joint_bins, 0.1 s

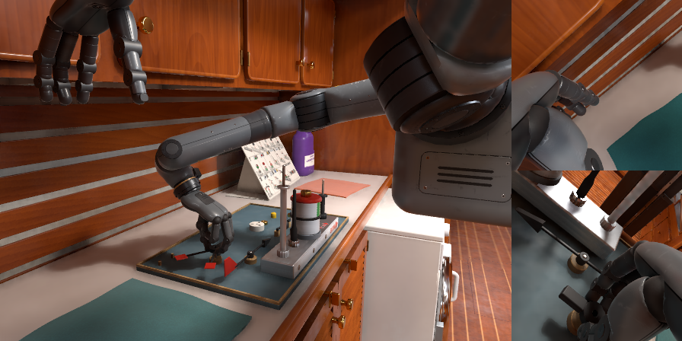R joints 79 16 -84 53 116 -100 -132, 533 -16 51, 0 0 -100, -100 -5 0, 20, tips 17 27 124, 25 64 125, 6 63 124, -13 40 59. L joints 61 138 -39 141 114 -54 35, 429 335 397, 0 0 -100, -100 0 0, 96, tips 17 13 122, 29 -106 123, 6 -107 125, -18 -107 121. Torso joints 761. Base. Camera 48 630 390, 49 -85 -20, -87 -50 -1

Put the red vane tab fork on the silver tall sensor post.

130 131 130 137 130 128 135 14 128 128 128 128 128 128 128 128 128 128 128 128 128 128 128 128 128 128 128 255 128 128 128 128 128 128 128 128 128 128 128 128 128 128 128 128
